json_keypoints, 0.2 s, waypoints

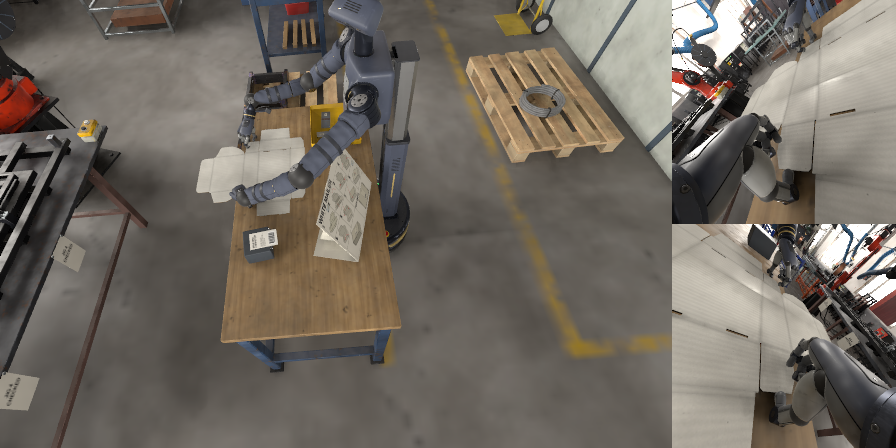R 626 -109 0, 7 15 -99, 36 92 17, 26, tips 16 19 106, 16 75 107, 6 44 74, -10 40 66, -21 39 60. L 627 251 1, 9 -13 -99, -51 85 -16, 27, tips 16 -17 107, 16 -75 108, 6 -44 74, -10 -40 66, -22 -39 60. Base. Camera 185 1219 1280, 2 -53 -85, -100 6 -6
{"right": {"points": [618.2, -126.9, 118.7, 618.2, -129.6, -3.4, 634.4, -87.7, 4.2], "thumb": [15.8, 18.6, 106.3], "index": [16.3, 74.8, 107.3], "middle": [6.2, 43.6, 74.3], "ring": [-9.9, 40.4, 66.1], "little": [-20.8, 39.2, 59.7]}, "left": {"points": [616.2, 267.1, 119.5, 615.3, 271.0, -2.8, 639.3, 230.9, 4.9], "thumb": [15.7, -16.7, 106.9], "index": [16.4, -74.7, 107.6], "middle": [6.1, -43.6, 74.3], "ring": [-9.8, -40.0, 66.1], "little": [-21.6, -39.2, 59.8]}, "base": [0.0, 0.0, 0.000]}

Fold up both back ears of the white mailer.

{"right": {"points": [616.2, -144.9, 116.4, 618.8, -139.3, -4.3, 629.5, -111.8, 0.9], "thumb": [18.8, 23.6, 105.3], "index": [15.9, 74.9, 107.3], "middle": [6.2, 43.6, 73.6], "ring": [-10.0, 40.4, 65.7], "little": [-20.5, 39.3, 59.8]}, "left": {"points": [613.4, 236.4, 115.2, 615.0, 232.7, -5.8, 630.0, 204.4, -0.4], "thumb": [23.5, -21.7, 104.9], "index": [15.8, -74.1, 107.6], "middle": [5.8, -43.6, 74.5], "ring": [-9.9, -40.0, 65.4], "little": [-21.5, -39.2, 59.8]}}
